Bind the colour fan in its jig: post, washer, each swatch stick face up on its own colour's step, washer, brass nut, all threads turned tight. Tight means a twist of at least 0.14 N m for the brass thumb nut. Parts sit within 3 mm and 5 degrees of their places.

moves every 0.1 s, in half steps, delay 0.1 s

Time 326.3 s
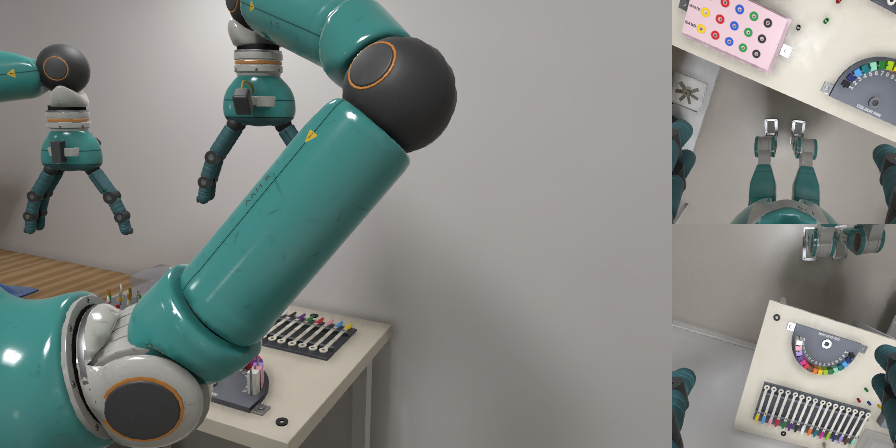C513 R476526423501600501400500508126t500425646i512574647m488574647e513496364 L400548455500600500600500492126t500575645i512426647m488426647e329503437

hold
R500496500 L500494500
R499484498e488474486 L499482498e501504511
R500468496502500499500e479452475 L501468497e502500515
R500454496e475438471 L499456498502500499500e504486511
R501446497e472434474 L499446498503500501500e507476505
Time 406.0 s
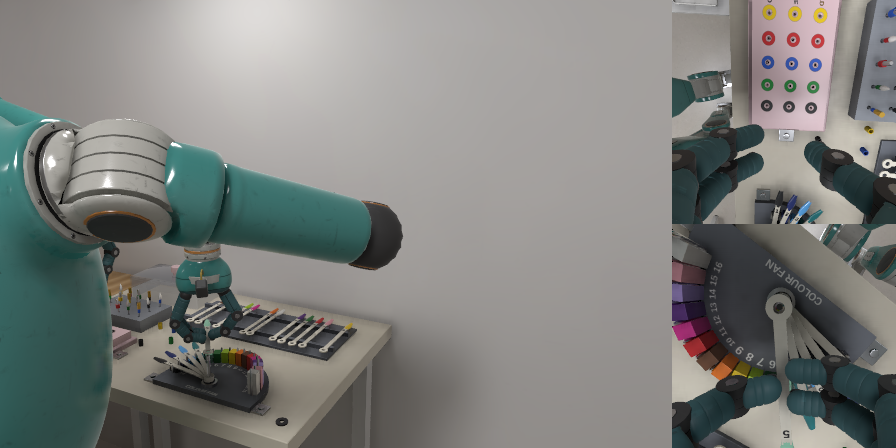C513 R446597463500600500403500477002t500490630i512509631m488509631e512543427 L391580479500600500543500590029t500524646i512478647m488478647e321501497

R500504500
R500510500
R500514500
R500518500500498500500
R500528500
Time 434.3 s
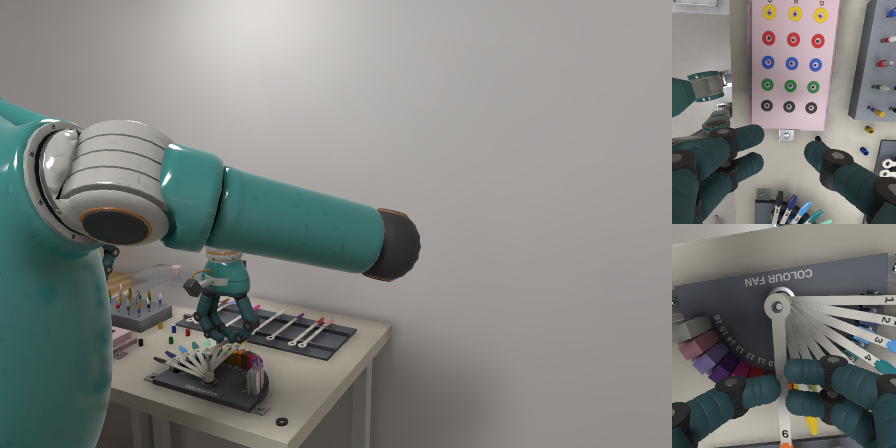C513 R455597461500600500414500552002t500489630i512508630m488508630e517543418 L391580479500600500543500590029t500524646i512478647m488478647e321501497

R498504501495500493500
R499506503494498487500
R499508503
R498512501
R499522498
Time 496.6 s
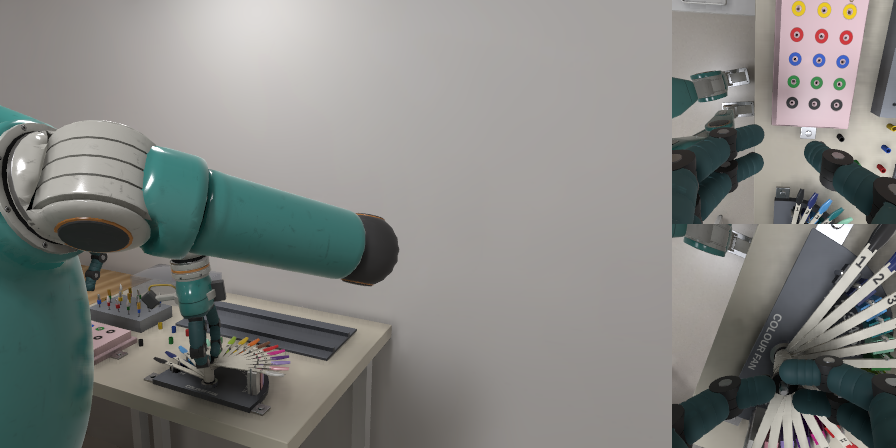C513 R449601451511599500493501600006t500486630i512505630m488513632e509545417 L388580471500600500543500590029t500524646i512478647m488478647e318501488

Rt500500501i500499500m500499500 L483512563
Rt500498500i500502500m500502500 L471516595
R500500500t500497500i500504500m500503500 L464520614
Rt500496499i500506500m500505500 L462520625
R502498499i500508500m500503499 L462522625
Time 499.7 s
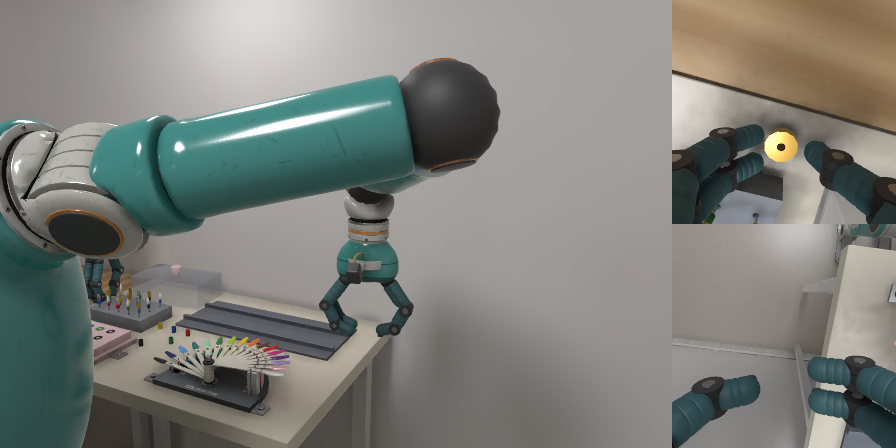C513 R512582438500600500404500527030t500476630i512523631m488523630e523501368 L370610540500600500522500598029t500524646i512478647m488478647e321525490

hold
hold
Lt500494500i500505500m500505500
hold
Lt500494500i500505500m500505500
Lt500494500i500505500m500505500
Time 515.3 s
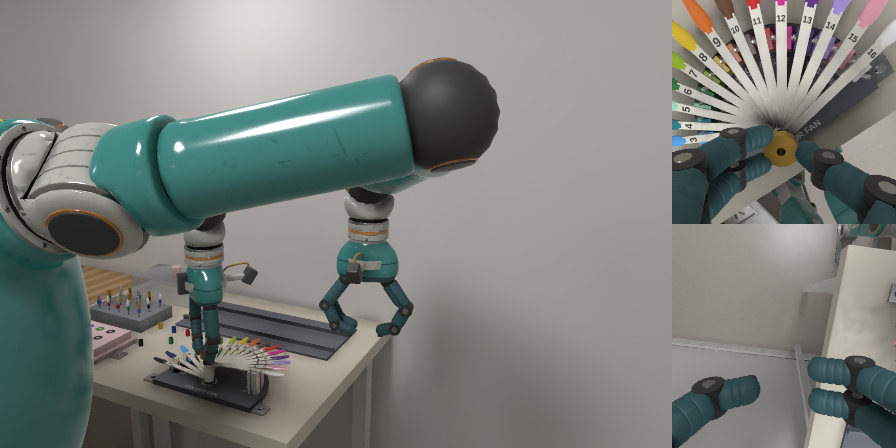C513 R512582438500600500404500527030t500476630i512523631m488523630e523500368 L450597447499600503529503404016t500517645i512484646m488484646e383519471

L498502501498616501500
L498502501498616501500
L497502502500616500500
L497502502500616500500
L499502503499616503500
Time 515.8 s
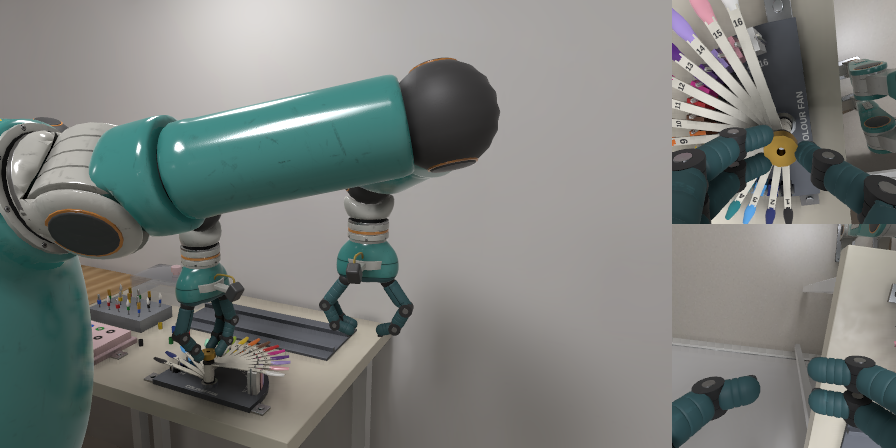C513 R512582438500600500404500527030t500476630i512523631m488523630e523500368 L449597447502600502429503429016t500517645i512484646m488484646e381518473

L499502503499616503500
L499502503498608501500
L499502503500568500500
L500502500500526500500
hold
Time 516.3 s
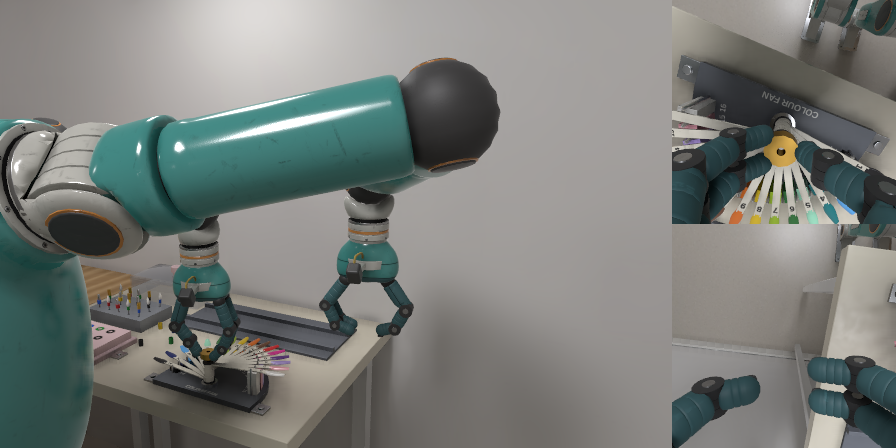C513 R512582438500600500404500527030t500476630i512523631m488523630e523500368 L449597448503600500401503514016t500517645i512484646m488484646e380519473

hold
L500502500500496500500t500495498i500505498m500505498
L500502500500488500500t500498499i500502499m500502499
L500502500499450503500t500501500i500499500m500499500
L499504498499408506500t500502500i500498500m500498500
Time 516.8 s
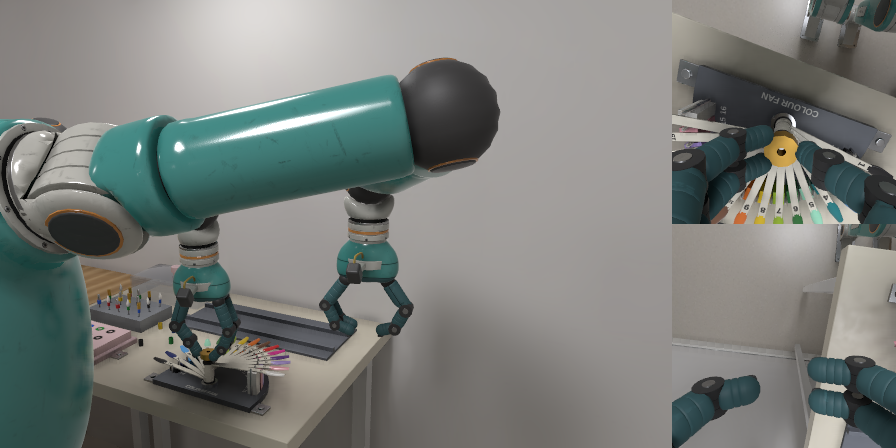C513 R512582438500600500404500527030t500476630i512523631m488523630e523500368 L449597448503600500401503514016t500517645i512484646m488484646e380519473

L501504497499386503500t500503500i500496500m500497500
L501502497500382500500t500503500m500497500
L502500499500382500500i500497500
L502500499500380500500
L503500498502380499500
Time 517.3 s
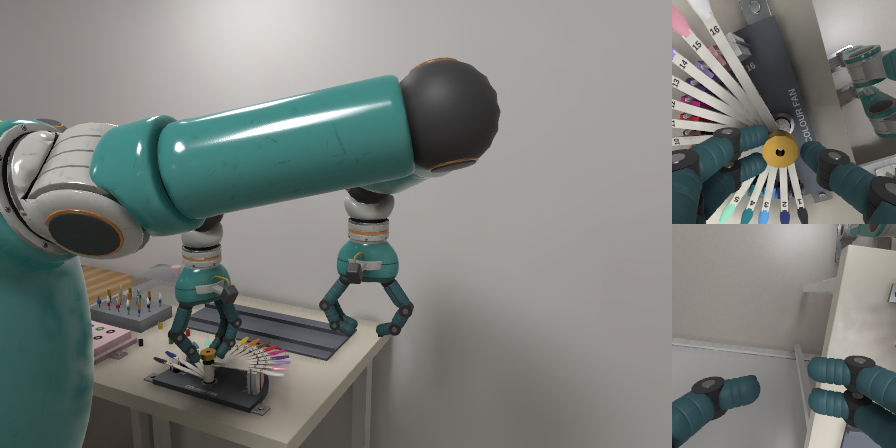C513 R512582438500600500404500527030t500476630i512523631m488523630e523500368 L449597448500600500433500426024t500521645i512480646m488480646e382519472

L503500501502382499500t500501500
L503500501501382497500
L503500501501382497500
L501500502502382499500
L502500503500382500500
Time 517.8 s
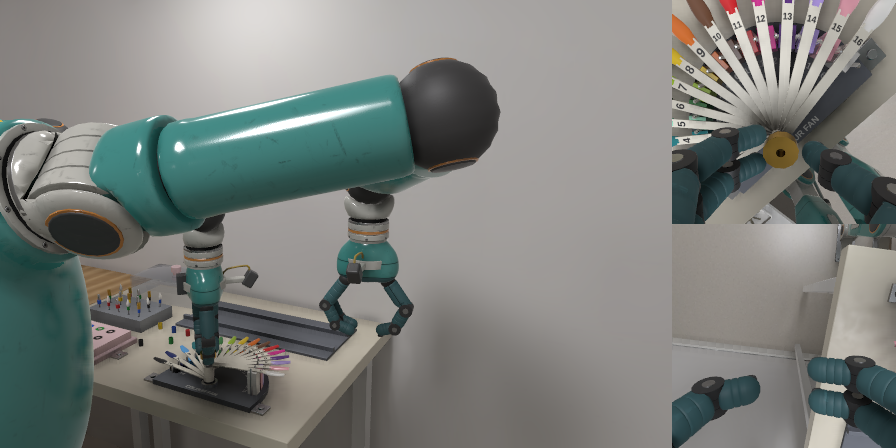C513 R512582438500600500404500527030t500476630i512523631m488523630e523500368 L450597447500600500526500403026t500522645i512479646m488479647e382519472

L502500503500380500500
L501500502502382499500
L500500500502382499500
L499500503501382497500
L499500503501382497500
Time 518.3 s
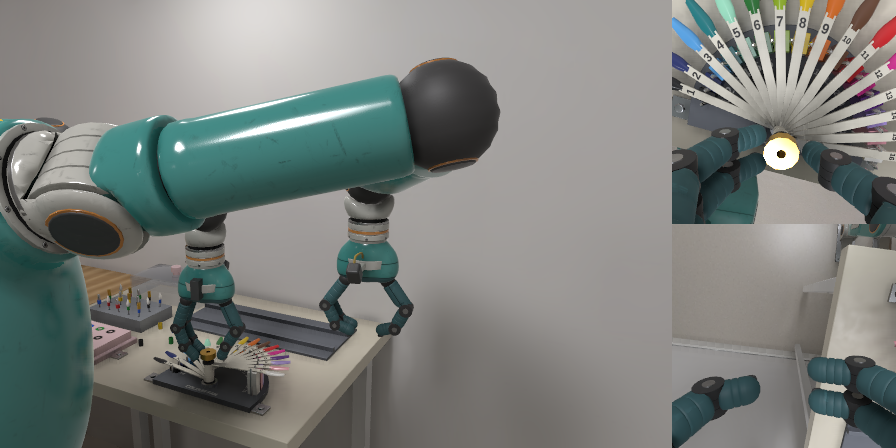C513 R512582438500600500404500527030t500476630i512523631m488523630e523500368 L450597448500600501599500490026t500522645i512479646m488479647e382518472

L499500503500382500500
L498500501500380500500
L498500501500382500500
L498500501502382499500
L496500501502382499500
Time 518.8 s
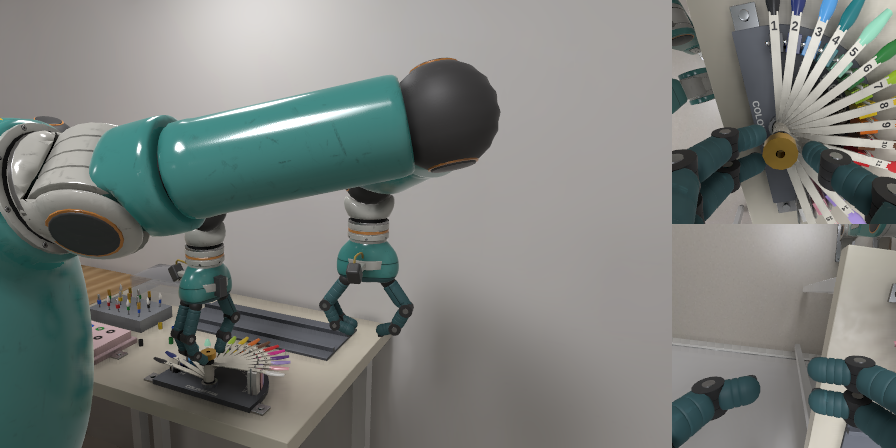C513 R512582438500600500404500527030t500476630i512523631m488523630e523500368 L450597448500600500555500584026t500522645i512479646m488479647e382518472

L497500499501382497500
L497500499499380498500
L497500499500380500500
L499500498500390500500t500496500i500504500m500504500
L501500497502434499500t500495500m500505500
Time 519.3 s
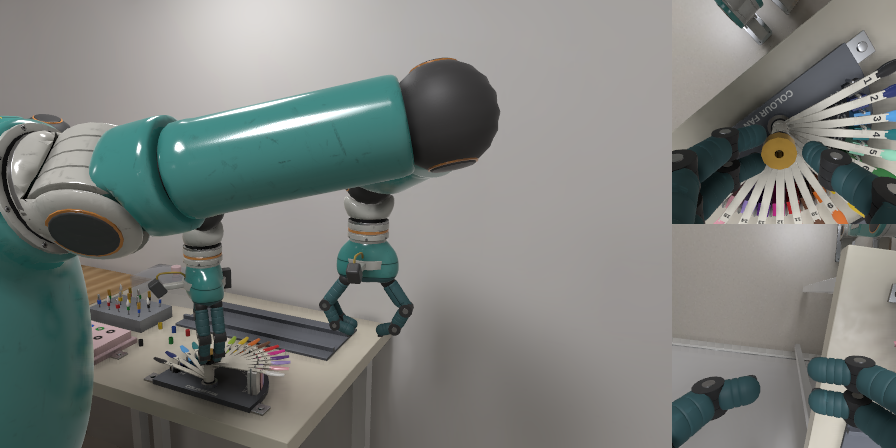C513 R512582438500600500404500527030t500476630i512523631m488523630e523500368 L449597449500600500450500586026t500522645i512479646m488479647e382517472

L500500500i500504500
Lt500497499m500502499
Lt500492497i500506498m500506498
Lt500487494i500509496m500510496
hold
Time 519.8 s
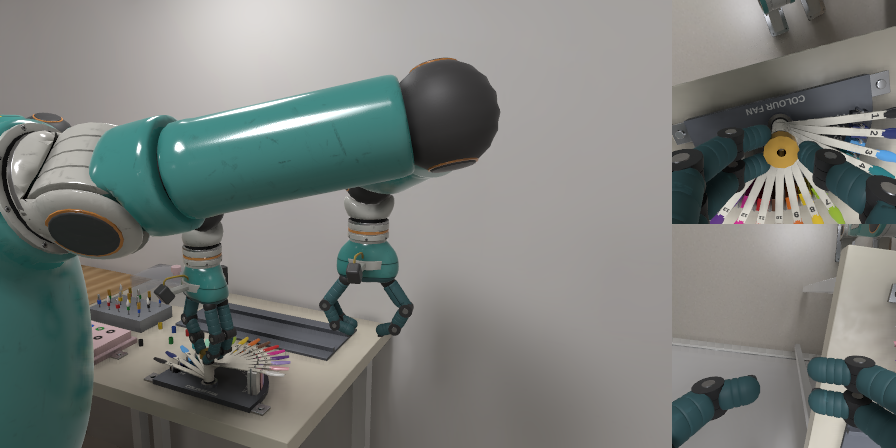C513 R512582438500600500404500527030t500476630i512523631m488523630e523500368 L449597448500600501427499568018t500518645i512483646m488483646e382517472

L500500500500506500500t500489496i500509497
L503500501498544501500t500489496i500510497m500510497
L504500502498588501500t500488496
L504500499498612501500t500487495i500511496m500511496
L503500501500618500500
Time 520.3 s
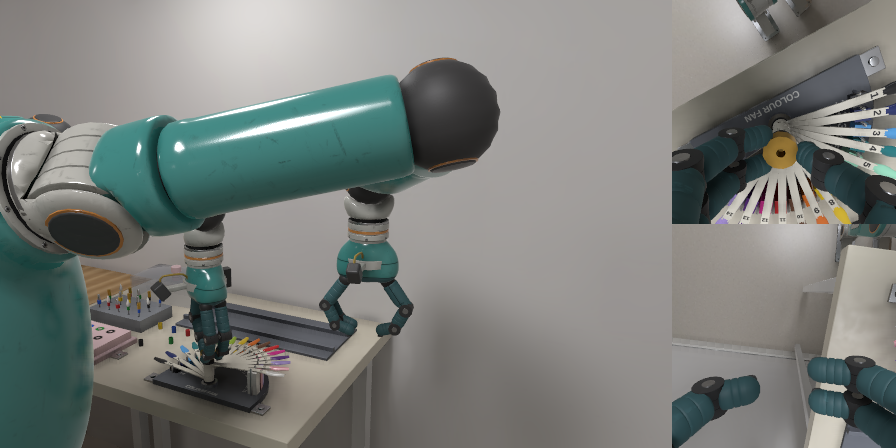C513 R512582438500600500404500527030t500476630i512523631m488523630e523500368 L449597448500600500444500583015t500516644i512484646m488484646e382517472

L502500499500620500500t500488495i500510497m500510497
L501500497500618500500
L501500497499618503500
L501502497499618503500t500489496i500509497m500509497
L501502497500618500500t500490496
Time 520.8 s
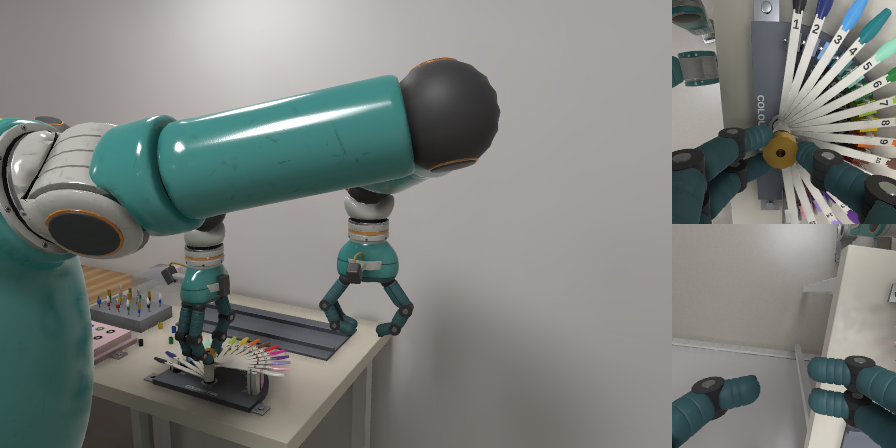C513 R512582438500600500404500527030t500476630i512523631m488523630e523500368 L450597448500600500547500588015t500516645i512484646m488484646e382518472

L501500497500620500500m500508497
L499500498498620501500
L499500498498618501500
L499500498500618500500
L497500499501618502500
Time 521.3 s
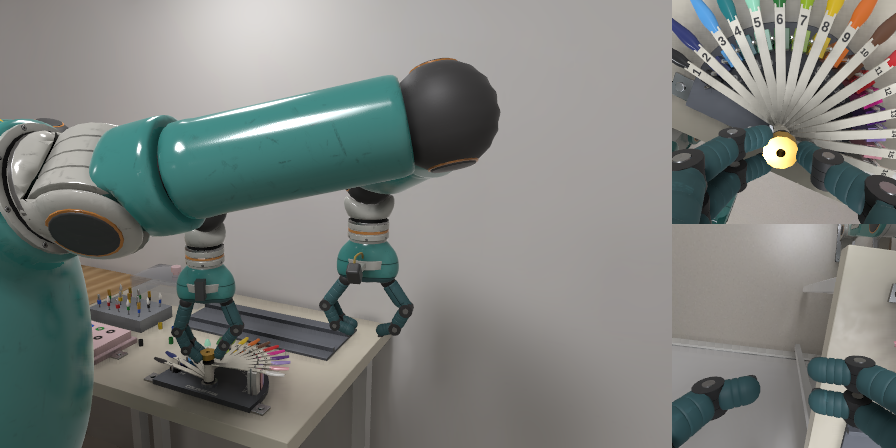C513 R512582438500600500404500527030t500476630i512523631m488523630e523501368 L450597448500600500599500487015t500516645i512484646m488484646e382519472

L497502499501618502500
L497502499498618501500
L496500501498618501500
L497500502500618500500
L497500502500620500500
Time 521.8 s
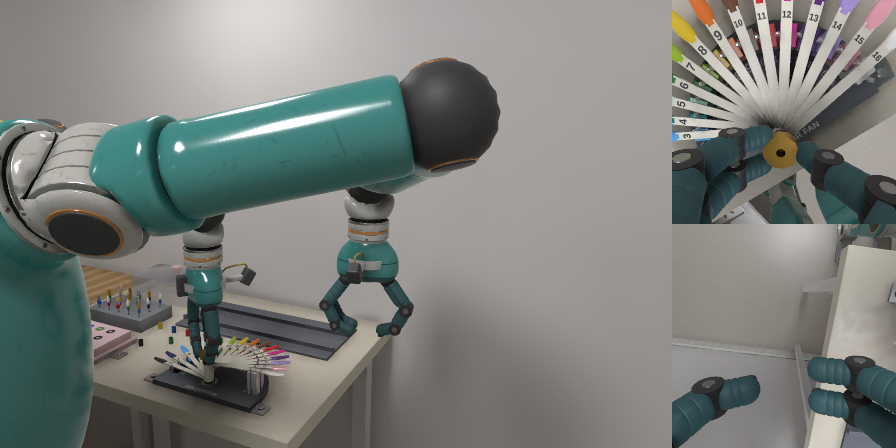C513 R512582438500600500404500527030t500476630i512523631m488523630e523500368 L450597447500600500544500410015t500516645i512484646m488484646e382519472

L498500501499620503500
L499500503499618503500
L499500503500618500500
L499500503500618500500
L499500503498618501500
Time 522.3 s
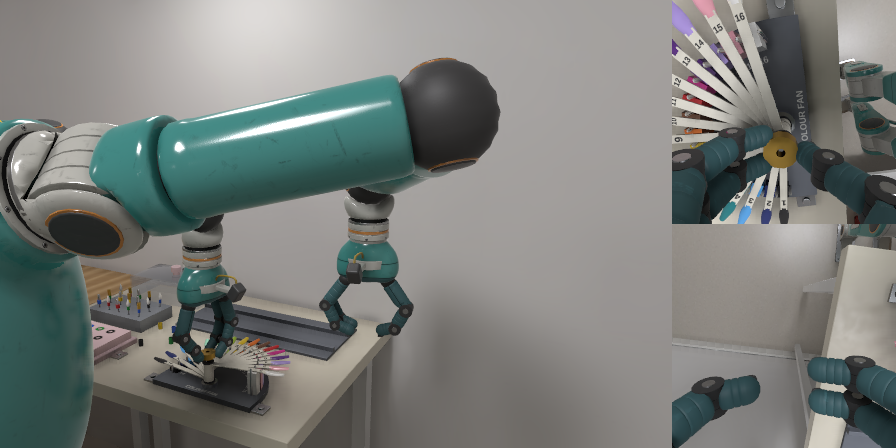C513 R512582438500600500404500527030t500476630i512523631m488523630e523500368 L449598448500600500431500427015t500516645i512484646m488484646e381519472

L501500502498618501500
L501500502500614500500
L501500502500576500500
hold
hold
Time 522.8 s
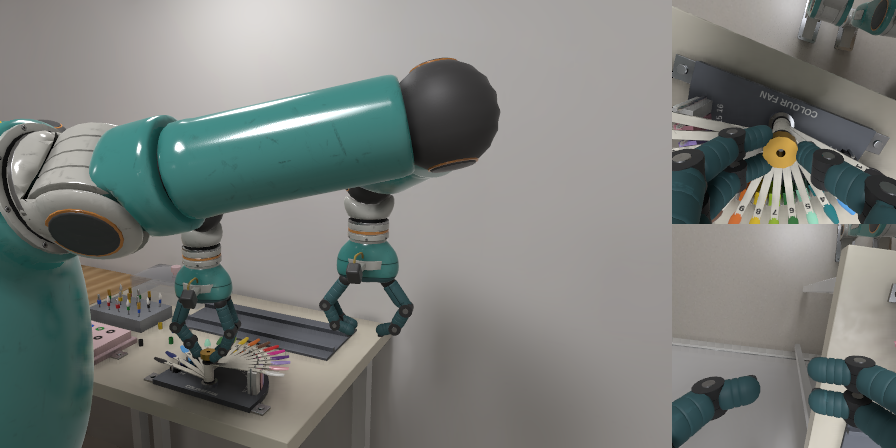C513 R512582438500600500404500527030t500476630i512523631m488523630e523500368 L449598448500600500401500512015t500516645i512484646m488484646e381519473

L500500500501500502500
hold
L500500500500500500500t500492498i500507498m500507498
L500500500500498500500t500497499i500503499m500503499
L500500500500492500500t500501500i500499500m500499500
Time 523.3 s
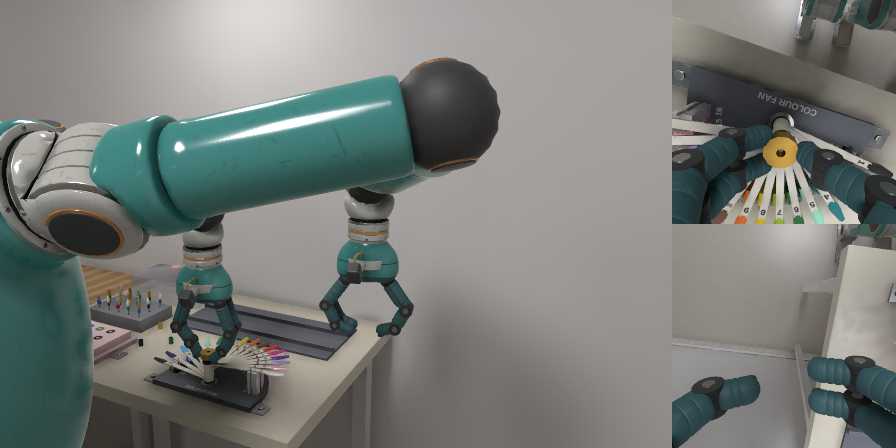C513 R512582438500600500404500527030t500476630i512523631m488523630e523500368 L449598448500600500402500518015t500516645i512484646m488484646e381519472

L499500498500458500500t500502500i500498500m500498500
L499500496500420500500t500503500i500497500m500497500
L499500496502398499500
L501500497502390499500
L502500499501388497500m500498500
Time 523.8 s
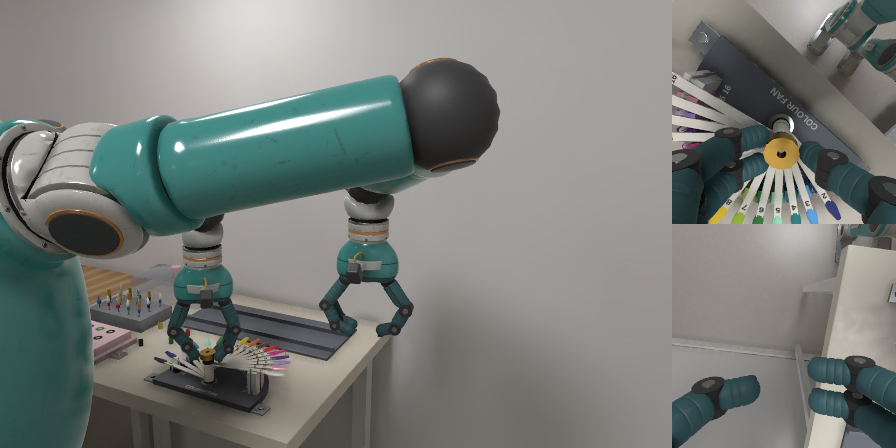C513 R512582438500600500404500527030t500476630i512523631m488523630e523501368 L449597448500600500405500468022t500520645i512481646m488481647e381519472

L502500499499390498500
L502500499500390500500t500501500i500499500
L502500499500390500500
L503500501502390499500
L503500501502390499500t500501500
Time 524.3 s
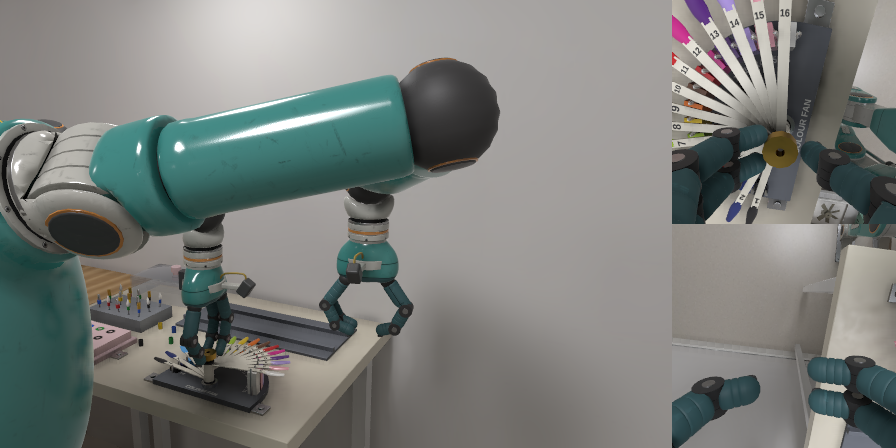C513 R512582438500600500404500527030t500476630i512523631m488523630e523501368 L449598447500600500479500402024t500521645i512480646m488479647e382519472

L503500501502390499500
L501500502502388499500
L501500502502388499500
L501500502499390498500
L501500502499390498500
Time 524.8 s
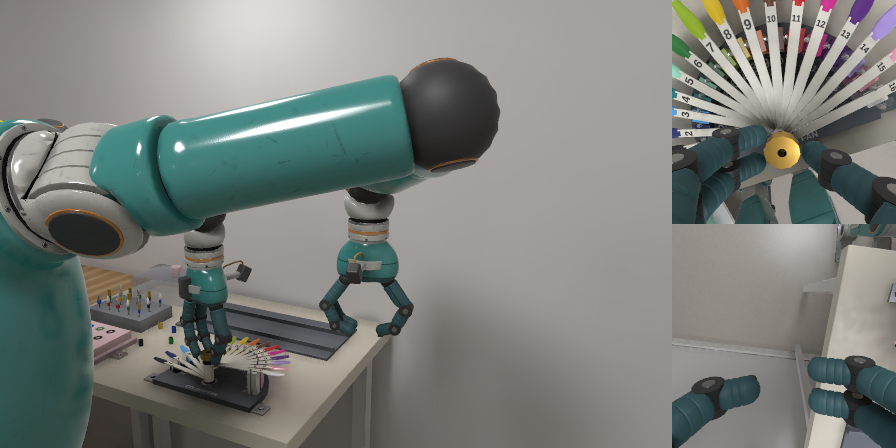C513 R512582438500600500404500527030t500476630i512523631m488523630e523500368 L450598448500600501573501431025t500522645i512479646m488479647e382519472

L499500503502390499500
L499500503502390499500
L501500502500390500500
L499500503500390500500
L498500501502390499500
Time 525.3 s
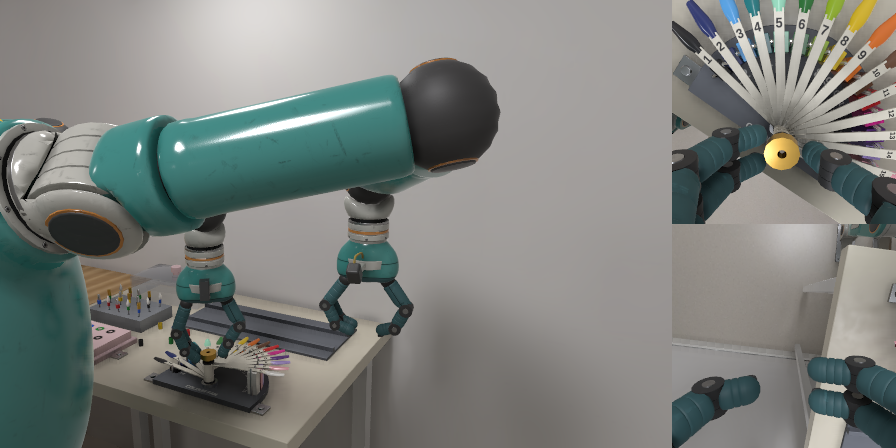C513 R512582438500600500404500527030t500476630i512523631m488523630e523500368 L450598448500600500596500526026t500522645i512479646m488479647e382519472

L498500501502388499500
L498500501499390498500
L498500501499390498500
L497500499500390500500
L497500499502390499500
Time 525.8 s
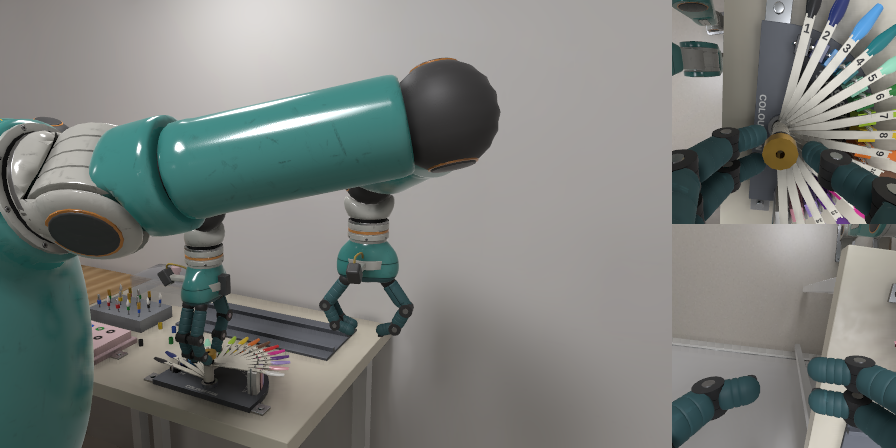C513 R512582438500600500404500527030t500476630i512523631m488523630e523500368 L450598449500600500528500596026t500522645i512479646m488479647e382518472

L499500498502388499500
L499500498500388500500
L499500498500396500500t500497500i500503500m500503500
L500500500500434500500t500496500i500504500m500505500
Lt500496500i500504500
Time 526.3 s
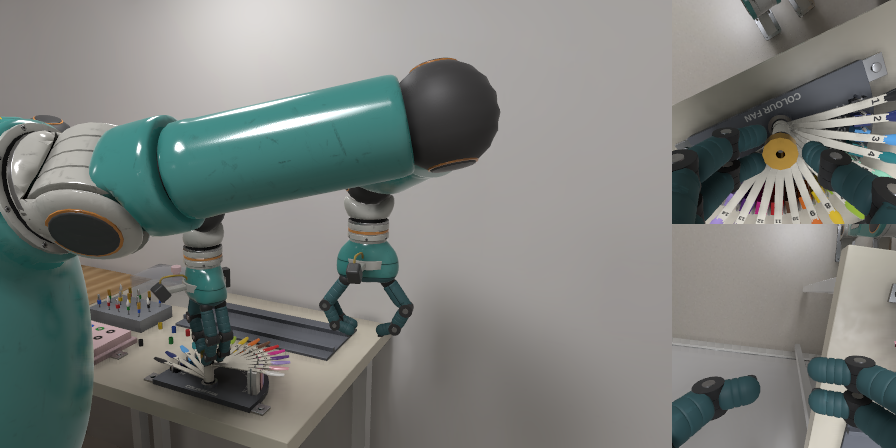C513 R512582438500600500404500527030t500476630i512523631m488523630e523500368 L449598448500600500433499574025t500521645i512480646m488480647e382517472

Li500502499m500502499
Lt500491497i500507498m500507498
Lt500484493i500512496m500512495
Lt500482492i500513495m500514495
L500500500500506500500t500484494i500512496
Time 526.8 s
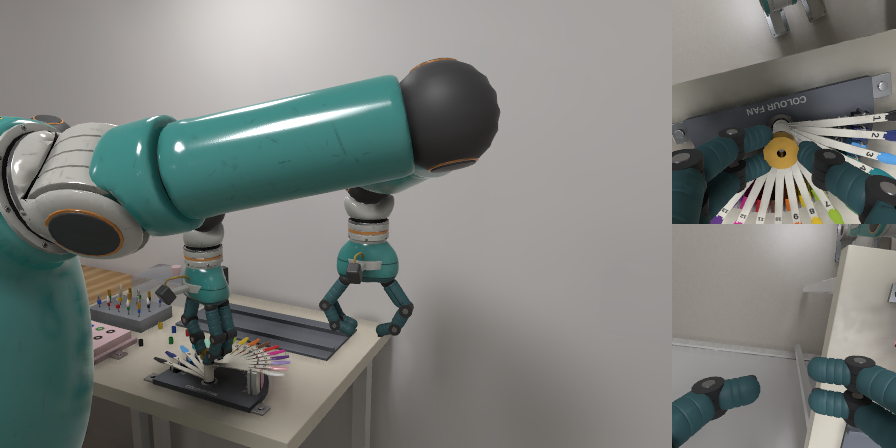C513 R512582438500600500404500527030t500476630i512523631m488523630e523501368 L449598448500600500426500567015t500517645i512484646m488484646e382517472

L500500500500544500500t500486494m500512496
L501500502500590500500
L503500501500612500500t500487495i500511496m500511496
L503500501498616501500t500488495i500510496m500510496
L502500499498618501500t500489496i500510497m500510497
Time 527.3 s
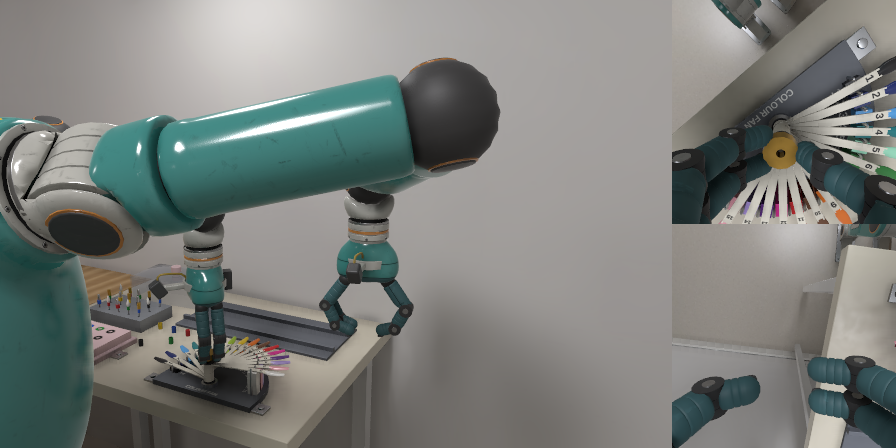C513 R512582438500600500404500527030t500476630i512523631m488523630e523500368 L449598448500600500462500592015t500516645i512484646m488484646e382518472

L502500499500620500500i500509497m500509497
L502500499500620500500
L502500499501618502500t500490496
L501500497501618502500i500508497m500508497
L499500498500620500500t500491496
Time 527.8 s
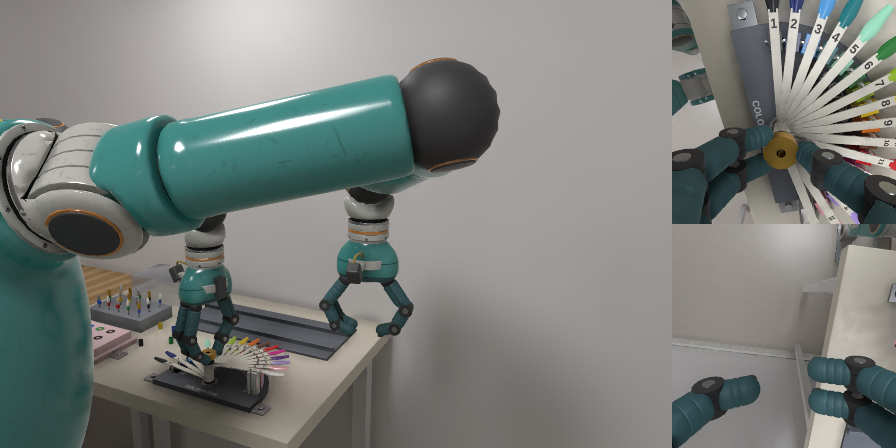C513 R512582438500600500404500527030t500476630i512523631m488523630e523500368 L450598448500600500572500569015t500516645i512484646m488484646e382519472

L499500498498620501500
L499500498498618501500
L499500498500618500500t500489496
L499500498500618500500t500488496i500509497m500509497
L497500499501618502500
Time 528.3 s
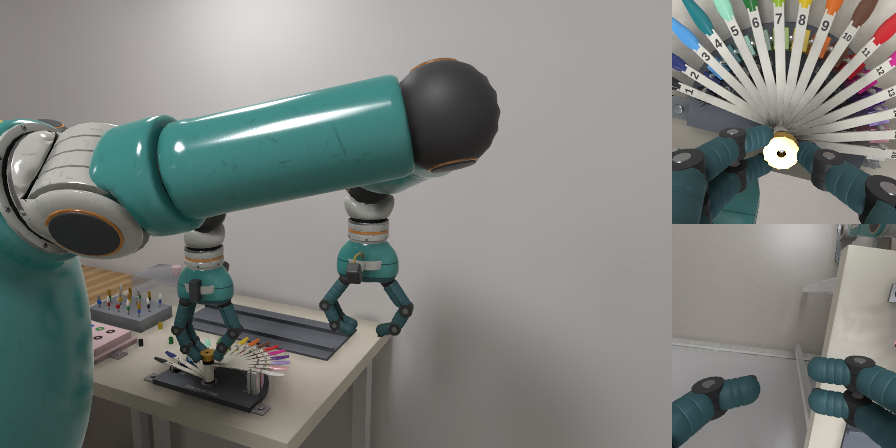C513 R512582438500600500404500527030t500476630i512523631m488523630e523500368 L450598448500600500594500467015t500517645i512484646m488485646e382519472

L497500499501618502500
L498500501499620503500t500489496
L498500501498620501500t500490496i500508497m500508497
L498500501498618501500
L498500501500618500500t500491496
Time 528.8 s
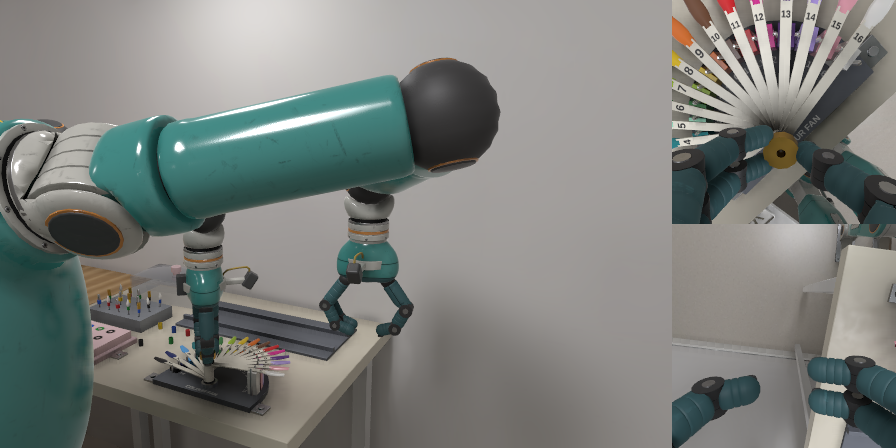C513 R512582438500600500404500527030t500476630i512523631m488523630e523500368 L450598447500600500513500401015t500516645i512484646m488484646e382519472

L498500501500618500500i500507498m500507498
L499500503499618503500
L499500503499620503500t500490496i500508497m500508497
L499500503500620500500
L499500503500618500500
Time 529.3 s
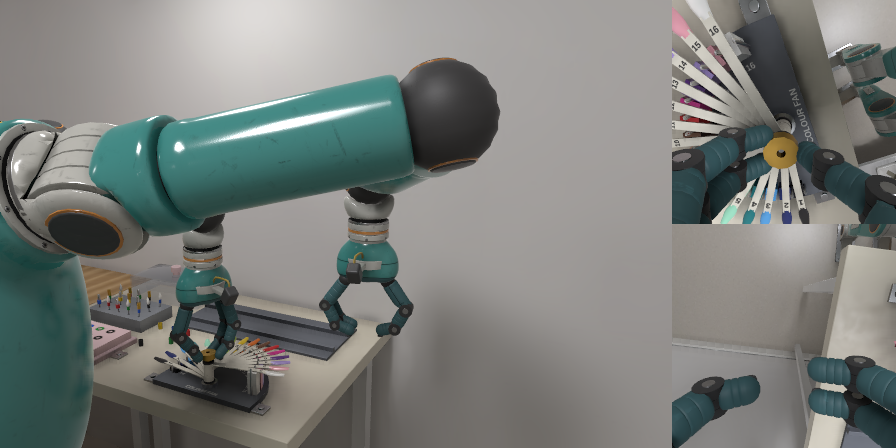C513 R512582438500600500404500527030t500476630i512523631m488523630e523500368 L449598448500600500418500443015t500517645i512484646m488484646e382519472

L501500502498612501500t500489496
L500500500498574501500i500509497m500509497
L500500500500530500500
hold
hold
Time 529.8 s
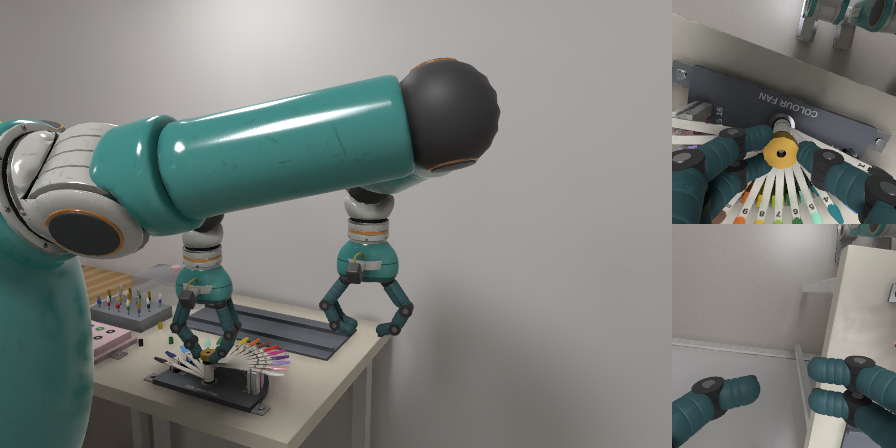C513 R512582438500600500404500527030t500476630i512523631m488523630e523500368 L449598448500600500401500517015t500517645i512484646m488485646e381520473

L500500500500498500500t500491497i500507498m500507498
L500500500500488500500t500497499i500503499m500503499
L499500498500454500500t500501500i500499500m500499500
L499500496500416500500t500502500i500498500m500498500
L499500496500396500500t500503500i500497500m500497500
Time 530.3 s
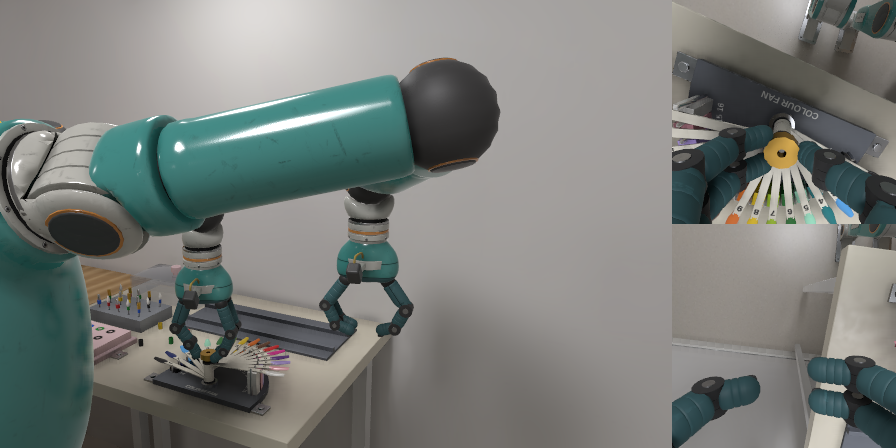C513 R512582438500600500404500527030t500476630i512523631m488523630e523500368 L449598448500600500400500509016t500517645i512484646m488484646e381520472

L501500497500392500500
L502500499502390499500i500498500
L502500499502388499500i500499500
L502500499502390499500
L503500501500390500500m500499500
